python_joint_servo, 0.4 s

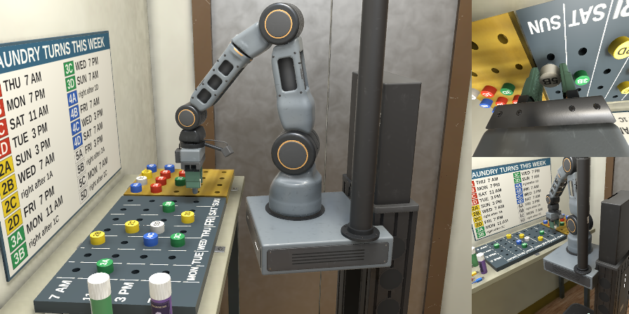R joints 22 1 139 0 40 -11, 324 -104 84, 0 0 -100, 19 98 0, 32. Torso joints 540. Base. Camera 328 1158 540, -9 -95 -29, -99 10 -2
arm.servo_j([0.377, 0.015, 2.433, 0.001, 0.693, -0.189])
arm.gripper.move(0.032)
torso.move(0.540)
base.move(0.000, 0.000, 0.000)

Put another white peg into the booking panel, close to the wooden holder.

arm.servo_j([0.372, 0.016, 2.441, 0.004, 0.685, -0.186])
arm.gripper.move(0.022)
